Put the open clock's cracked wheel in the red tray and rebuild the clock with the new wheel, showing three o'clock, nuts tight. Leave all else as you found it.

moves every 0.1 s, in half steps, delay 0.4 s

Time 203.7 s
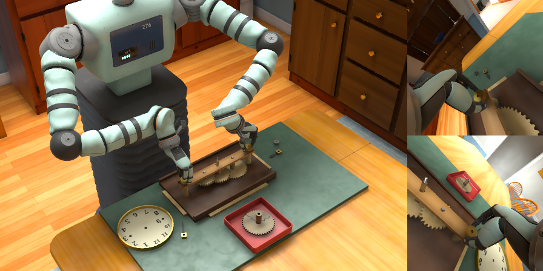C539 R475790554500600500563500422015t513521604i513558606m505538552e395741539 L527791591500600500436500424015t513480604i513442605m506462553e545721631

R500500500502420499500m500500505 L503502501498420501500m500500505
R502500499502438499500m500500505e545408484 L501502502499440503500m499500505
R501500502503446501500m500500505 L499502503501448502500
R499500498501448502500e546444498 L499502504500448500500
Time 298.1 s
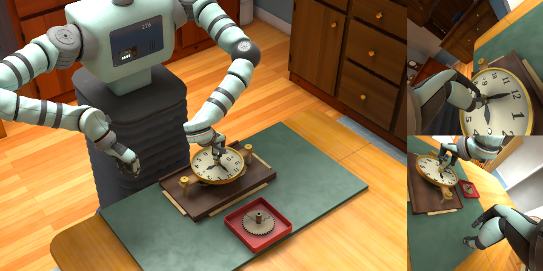C539 R436769539501600500591500458015t513520605i512558606m505536562e348694537 L501785572500600500454500411007t517475604i514447605m505462553e524715608

Li499497500m500500505
Lm500500504
hold
L501494504
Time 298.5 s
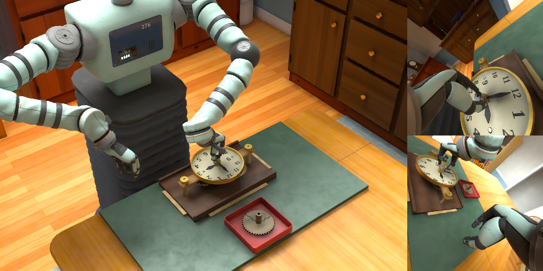C539 R436769539501600501591500458015t513520605i512558606m505536562e349694537 L501785572500600500455500411015t514480604i513442605m505463557e524715608

L501476504m500500501
L502458508500492500500
L510446513500476500500
L520454525500454500500
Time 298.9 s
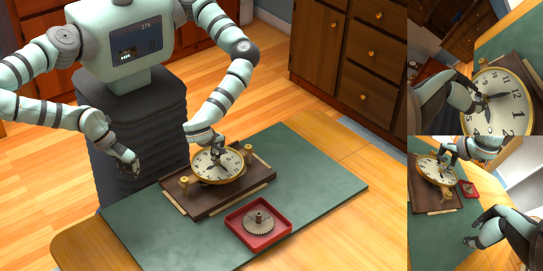C539 R436769539501600500591500458015t513520605i512558606m505536562e349694537 L501785572500600500455500411017t513481605i512440605m505464561e524715608

L530476537501430502500
L537492545501414502500
L538496547502410499500
L538498547503410501500
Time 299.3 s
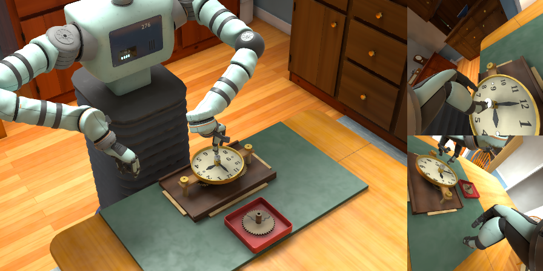C539 R436769539501600501591500458015t513520605i512558606m505536562e349694537 L503775574500600500467500406017t513481605i512440605m505464562e527708609

L537498545501410502500
L537498545500412500500
L538498547500412500500
L536496548501412502500e545480605
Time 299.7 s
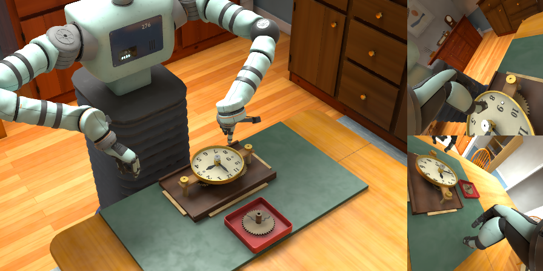C539 R436769539501600501591500458015t513520605i512558606m505536562e349695537 L510772583500600500530500405017t513481605i512440605m505464562e539703619

L538498547501412502500e536476608
L537498545500412500500e527476613
L535498546500412500500e517474614
L535498544501414502500e507472611
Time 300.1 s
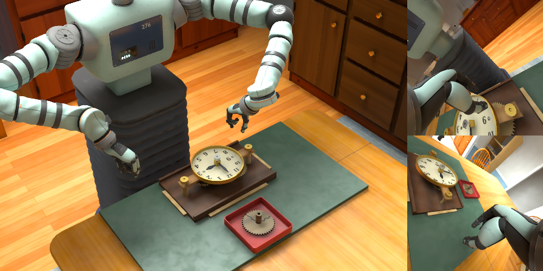C539 R436769539501600501591500458015t513520605i512558606m505536562e349694537 L519771593500600500584500446017t513481605i512440605m505464562e552702639

L533498540498418501500e498470601
L528498535500430500500e492472582
L518498526501450502500e493476557
L510500513498470501500
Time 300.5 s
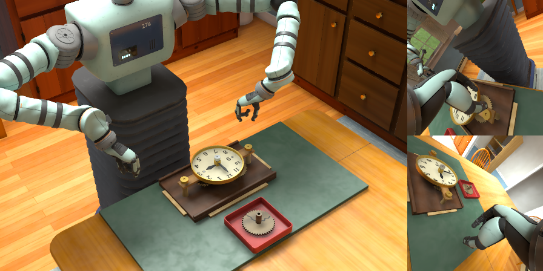C539 R436769539501600500591500458015t513520605i512558606m505536562e349694537 L527770603500600500599500512017t513481605i512440605m505464562e559697664

L504502505
hold
hold
hold
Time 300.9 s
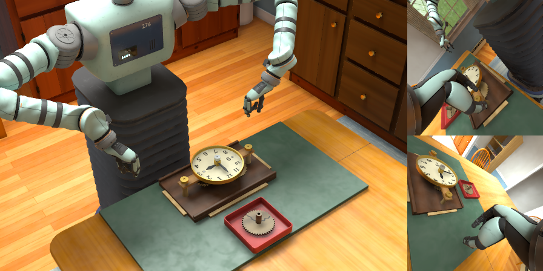C539 R436769539500600500591500458015t513520605i512558606m505536562e349694537 L532769610500600500583500555017t513481605i512440605m505464562e557692682

L499500503500500500500
hold
hold
hold
hold
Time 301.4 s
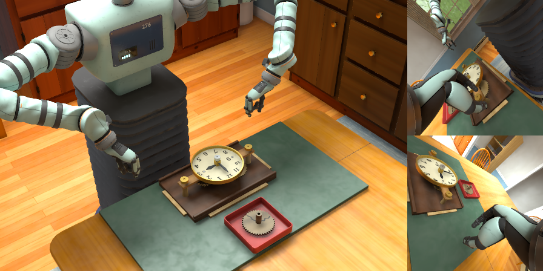C539 R436769539500600500591500458015t513520605i512558606m505536562e349695537 L533769610500600499582500557017t513481605i512440605m505464562e557691684

hold
hold
hold
hold
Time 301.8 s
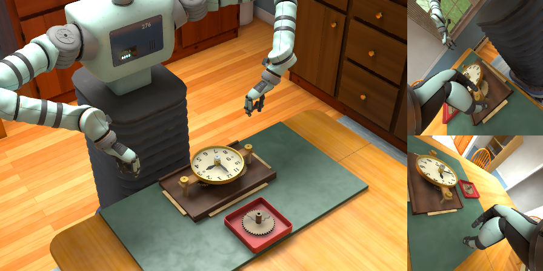C539 R436769539500600500591500458015t513520605i512558606m505536562e349695537 L533769610500600499582500558017t513481605i512440605m505464562e557691684

hold
hold
hold
hold
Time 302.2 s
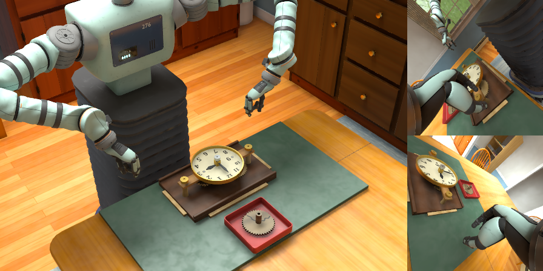C539 R436769539500600500591500458015t513520605i512558606m505536562e349695537 L533769610500600499582500558017t513481605i512440605m505464562e557691684

done
